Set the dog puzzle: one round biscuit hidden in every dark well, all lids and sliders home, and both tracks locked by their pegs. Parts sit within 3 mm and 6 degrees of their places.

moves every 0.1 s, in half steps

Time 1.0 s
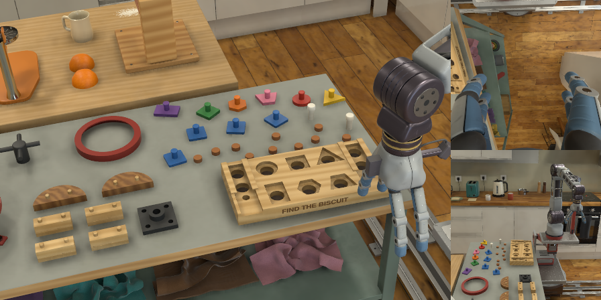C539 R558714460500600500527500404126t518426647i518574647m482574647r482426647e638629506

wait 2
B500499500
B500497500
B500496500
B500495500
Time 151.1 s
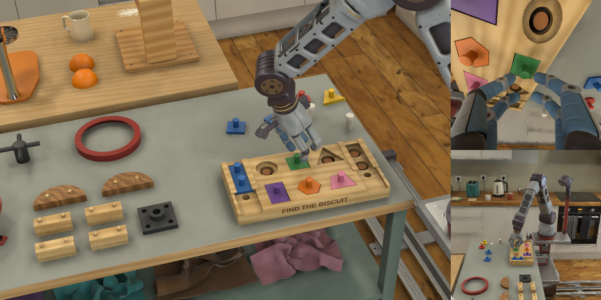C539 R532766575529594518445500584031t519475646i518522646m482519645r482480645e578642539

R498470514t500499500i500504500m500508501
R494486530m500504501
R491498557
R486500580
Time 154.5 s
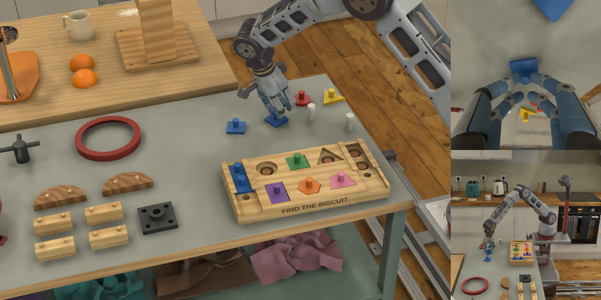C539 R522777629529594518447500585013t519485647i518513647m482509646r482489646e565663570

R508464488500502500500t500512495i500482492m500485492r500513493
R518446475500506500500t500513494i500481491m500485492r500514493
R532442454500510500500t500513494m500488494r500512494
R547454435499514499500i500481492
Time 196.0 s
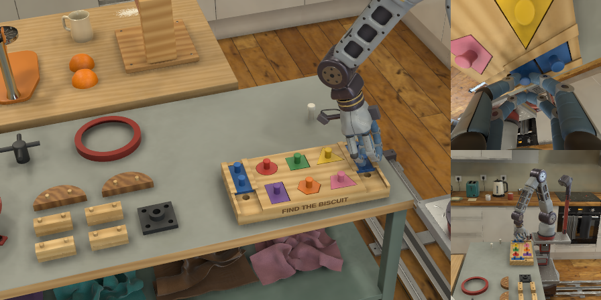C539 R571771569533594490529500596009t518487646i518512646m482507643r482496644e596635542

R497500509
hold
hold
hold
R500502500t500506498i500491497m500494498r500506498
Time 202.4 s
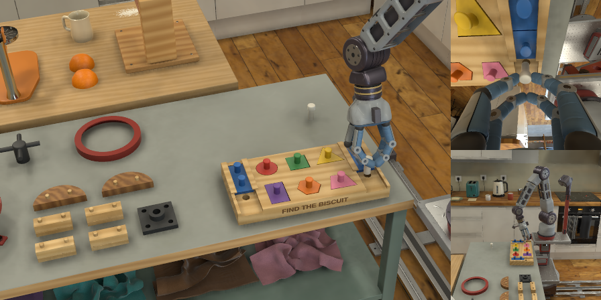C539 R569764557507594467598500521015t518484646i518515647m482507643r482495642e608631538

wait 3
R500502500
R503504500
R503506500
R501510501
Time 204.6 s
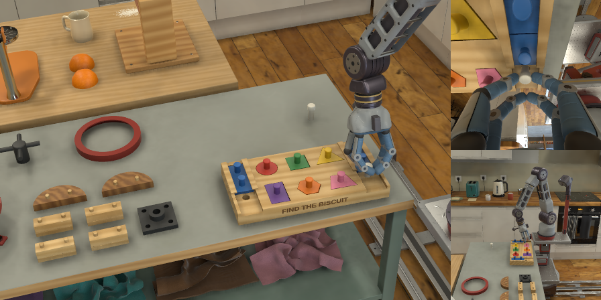C539 R570770557507594467598500521018t518482647i518517647m482508643r482494643e605633541

R500500500t500499500i500501500m500501500r500499500
R500498500i500501500m500501500r500499500
R500490500t500495499i500505499m500505500r500495500
R500482503t500492500i500508500m500512502r500486502
R497472509t500492500i500509500m500515503r500483503
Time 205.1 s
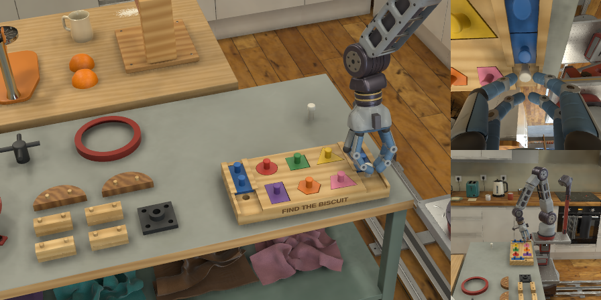C539 R570768557507594467598500521028t518477646i518521646m482513643r482488643e606632540

R494468519t500496500m500513503r500486503
R484476537
R475488559m500504501r500496501
R466498580
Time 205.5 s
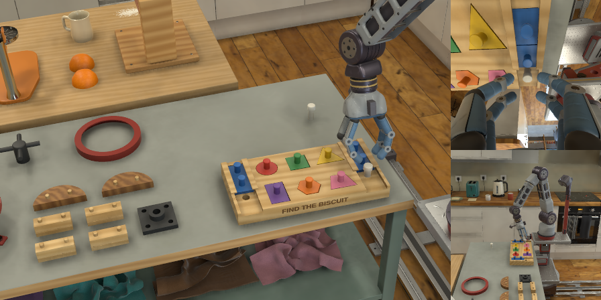C539 R566763565507594467598500521038t518473646i518527647m482526646r482475646e606632541

R465500593
R461502600m500501500r500499500
R460502602
R460502602
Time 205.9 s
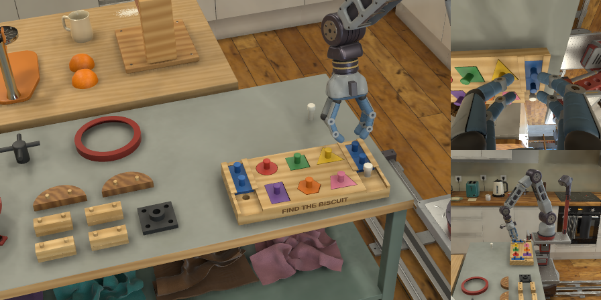C539 R560763582507594467598500521038t518473646i518527647m482527647r482474647e598638554

R460500602
R458500601
R460500599
R461500598500500500500
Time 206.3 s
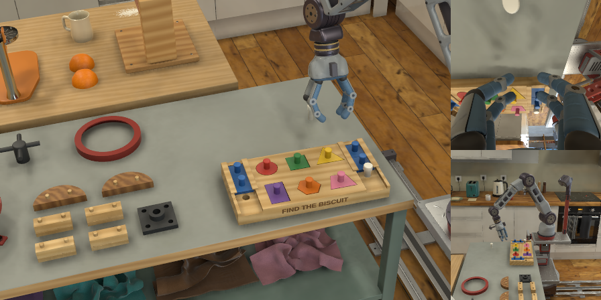C539 R550764605507594466598500521038t518473646i518527647m482527647r482473647e591646567

R464502595
R467506582
R475510562
R484518537
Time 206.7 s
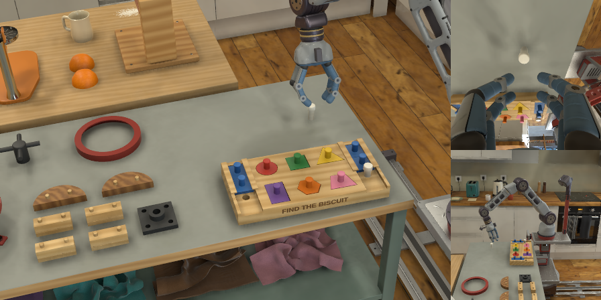C539 R543765622508594466598500521038t518473646i518527647m482527647r482473647e586655578

R492524520
R496520507
R499512501
hold
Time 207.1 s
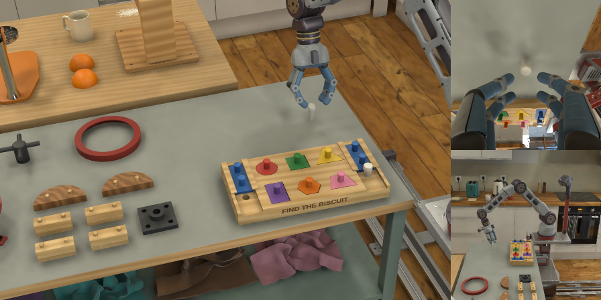C539 R542768624507594466598500521038t518473646i518527647m482527647r482473647e584658581

hold
hold
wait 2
R500512500t500503500i500496500m500496500r500503500
R500524500t500506500i500493500m500493500r500507500
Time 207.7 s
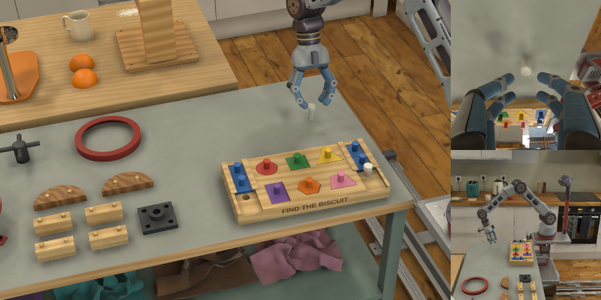C539 R542769624507594467598500521036t518474646i518526647m482526647r482474647e584658581

R500528500t500509500i500490500m500490500r500510500
R500520500t500510500i500489500m500489500r500511500
R500512500t500501500i500497499m500497499r500503499
Rt500505498i500491497m500492497r500508497
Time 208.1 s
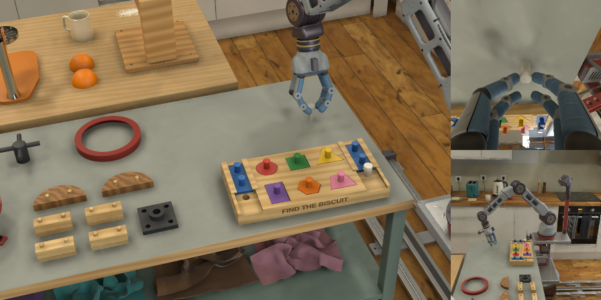C539 R542774624507594466598500521018t518483647i518517647m482516647r482484646e583660582

Rt500509496i500486494m500488495r500512495
Rt500512496i500484494m500485494r500514494
Rm500490496r500510496
Rt500511496m500494498
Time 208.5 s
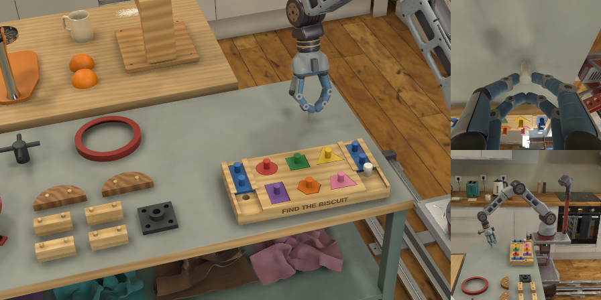C539 R542774624507594466598500521015t518484646i518515646m482506642r482494642e583660582

R500498500i500484494
R500492500
R500484497
R494466489
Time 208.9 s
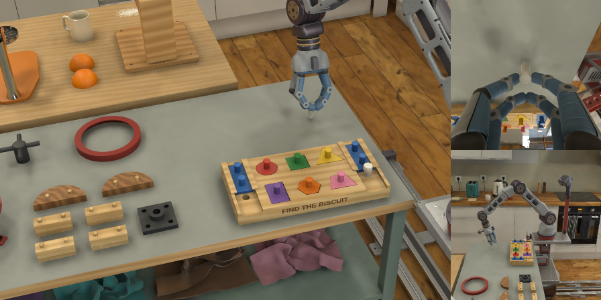C539 R542772624507594466598500521015t518484646i518515646m482506643r482494642e583659582

R488448475
R476434456
R465432435
R456446418
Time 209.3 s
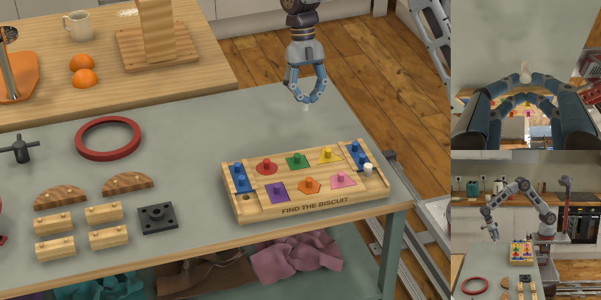C539 R537759613507594467598500521015t518484646i518515646m482506643r482494642e585652573

R452462411
R450482407
R449492406
R449500406
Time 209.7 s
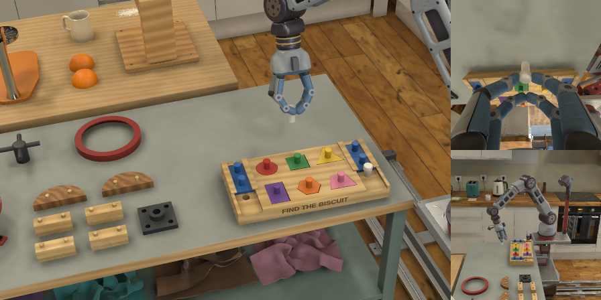C539 R527755594508594467598500521015t518484646i518515646m482506643r482494642e583647562

R449500406
R449500408
R450500407
R450500407
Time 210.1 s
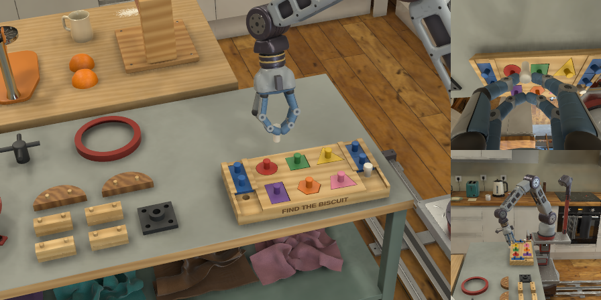C539 R516755575508594467598499521015t518484646i518515646m482506643r482494642e579645553

R449500406
R450500407
R450500407
R450500410
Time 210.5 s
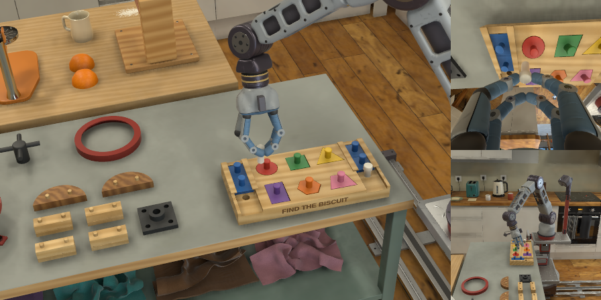C539 R506755556508594467598499521015t518484646i518515646m482506643r482494642e575645545

R452504414
R461514428
R470526444
R480538468
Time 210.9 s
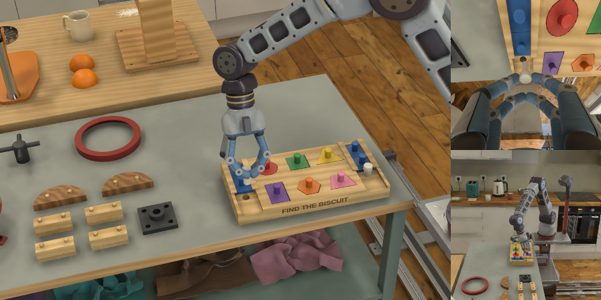C539 R499759542508594467598499521015t518484646i518515646m482506643r482494642e570647539

R491542483
R497534494
R500520497
hold
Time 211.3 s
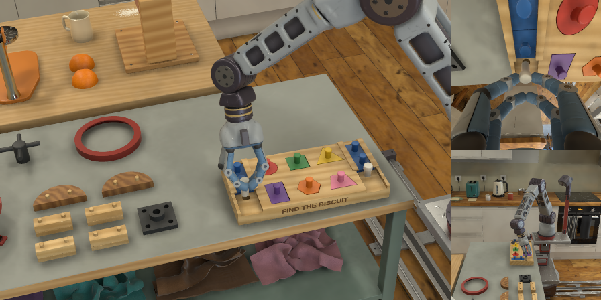C539 R498765541507594467598500521015t518484646i518515646m482506643r482494642e566649540

R501502501
hold
hold
Rt500511496i500485495
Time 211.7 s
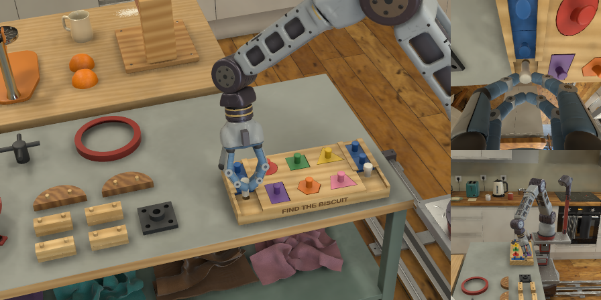C539 R498765541507594467598500521015t518484646i518515646m482506643r482494642e566649540

hold
hold
R500502500
R501504499
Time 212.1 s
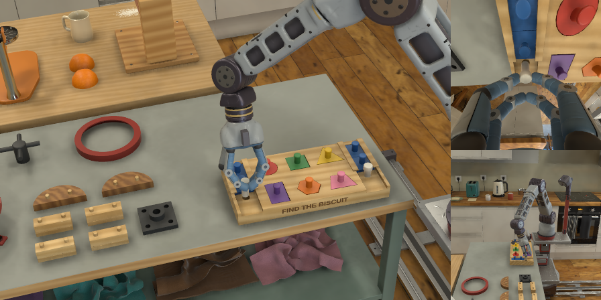C539 R498765541507594467598500521015t518485646i518516647m482506643r482494642e566649540

R501506499
R500508500
R500510500
R500512500
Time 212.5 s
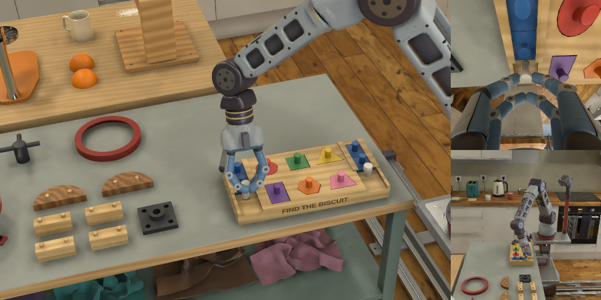C539 R499767541507594467598500521015t518485646i518516647m482506643r482494642e566649540

R500512500
R497512500
R500510500
R500512500
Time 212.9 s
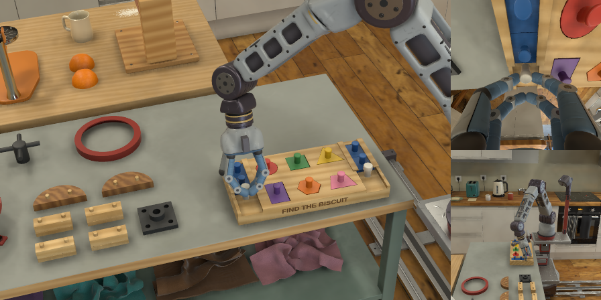C539 R498769541507594467598500521015t518485646i518516647m482506643r482494642e565650540

R500508500
hold
R500500500
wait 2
R500502500t500505498i500492497m500497499r500503499
Rt500501500i500499500m500499500r500501500
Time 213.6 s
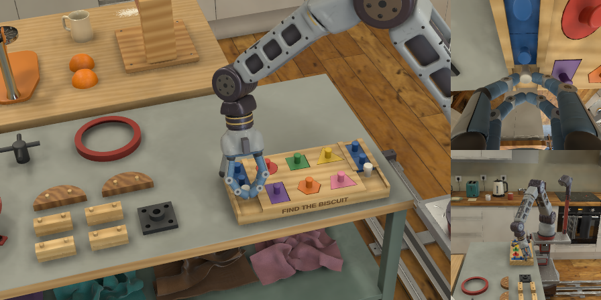C539 R498770541507594467598500521016t518484646i518516647m482506643r482493643e564651540

Rt500499500i500501500m500501500r500499500
hold
Rt500499500i500501500m500501500r500499500
R500498500t500499500i500501500m500501500r500499500
R500496500t500495500i500505500m500505501r500495501
R500492500t500491500i500508500m500514502r500487502
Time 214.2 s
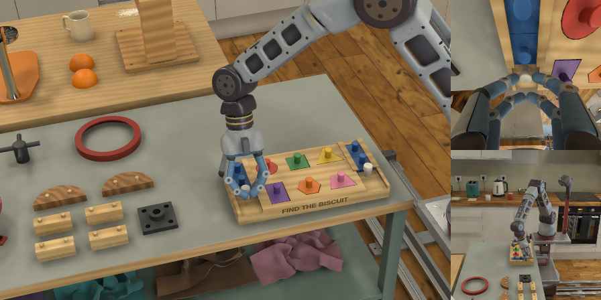C539 R498770541507594467598500521022t518481646i518519647m482509643r482491643e564651540

R500480500t500489500i500510500m500518503r500483503
R500466500t500489500i500511499m500519502r500482502
R500450500t500489500i500511499m500517501r500483501
R500442500t500489500i500512500m500515501r500485501
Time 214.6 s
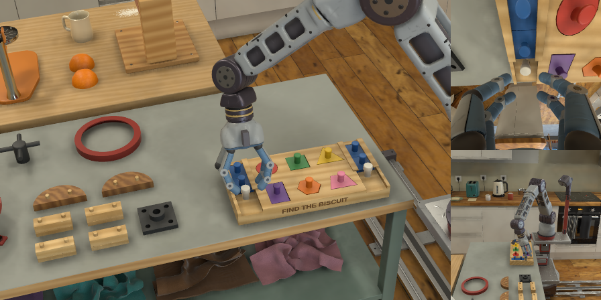C539 R498764541507594467598500521048t518467646i518531646m482529646r482471646e567648539

R503432500t500489500i500512500m500514500r500486500
R503430500t500489500i500512500m500513500r500487500
R503428500t500489500i500512500m500512500r500488500
R504430498t500489500i500511500m500511500r500489500
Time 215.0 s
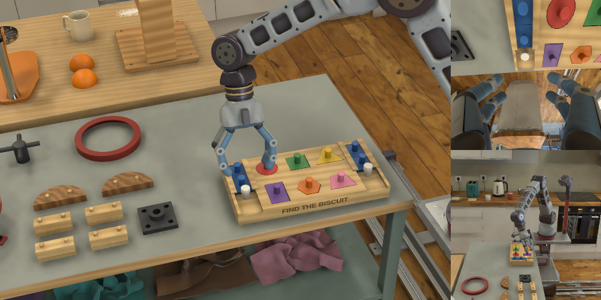C539 R499750541507594467598500521077t518453647i518546647m482546647r482454646e574644537

R504430498t500494500
R504434498r500496500
R504446498
R504458498
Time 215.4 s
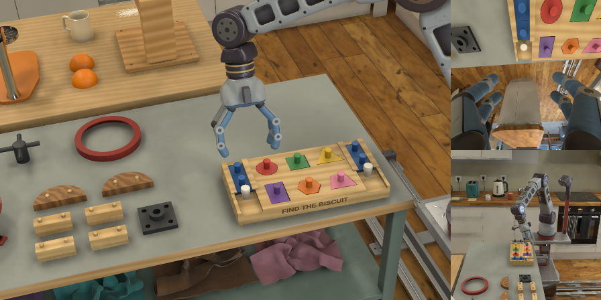C539 R500736541507594467598500521089t518447647i518552646m482552647r482448646e579641536

R503474500
R500486500
hold
hold
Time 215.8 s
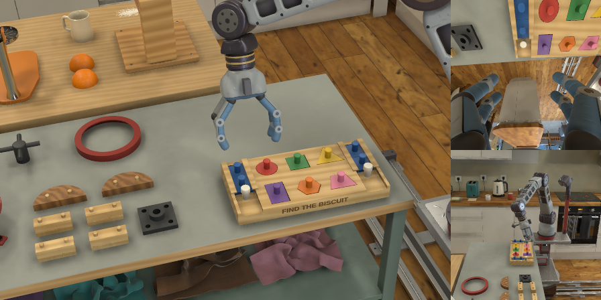C539 R500733541507594467598500521090t518447647i518553646m482553647r482447646e580640535

R500500500
hold
hold
hold
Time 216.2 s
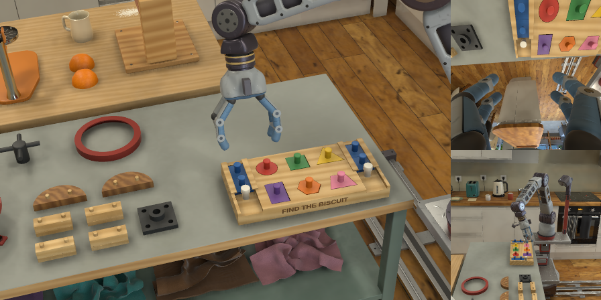C539 R500733541507594467598500521090t518447647i518553646m482553647r482447646e580640535

hold
hold
hold
hold
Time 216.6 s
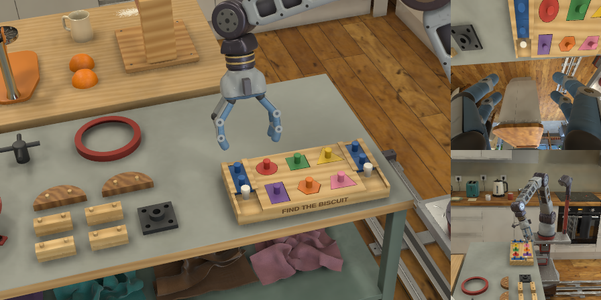C539 R500733541507594467598500521090t518447647i518553646m482553647r482447646e580640535

done
